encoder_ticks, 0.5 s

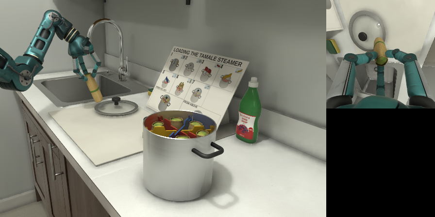R joints 19 40 96 -46 -101 -132, 538 -259 164, 12 -20 -97, -2 98 -20, 25, tips 0 -17 150, 19 11 152, -20 12 151. Torso joints 738. Camera -593 -561 449, 94 0 -35, 1 -100 2
2259,2499,3140,1524,894,547,25,0,-17,150,19,11,152,-20,12,151,738

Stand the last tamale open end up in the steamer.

2394,2640,2878,1494,811,802,10,0,-9,146,-8,2,137,7,2,137,738
